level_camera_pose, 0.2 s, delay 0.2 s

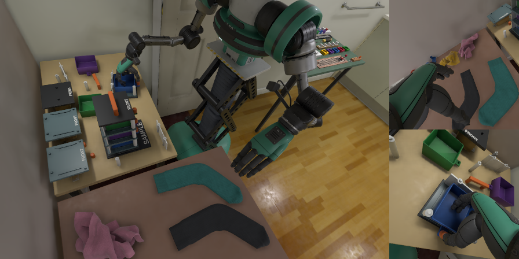R -200 749 809, 29 96 6, -93 29 -22, 58, tips 15 10 124, 24 83 125, 6 83 125, -10 40 66, -21 39 59. L 252 490 282, 0 100 0, 80 0 61, 96, tips 15 12 123, 21 -106 124, 4 -106 126, -13 -107 122, -28 -104 102. Base. Camera 1599, 15 80 58, 98 -18 0
R450687452529596506407529478058t500500500i500500500m500500500r500500500l500500500 L563623320500600500580500561096t500500500i500500500m500500500r500500500l500500500 B500500500

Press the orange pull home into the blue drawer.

R451692453530595507407531479057i499501500l499500500
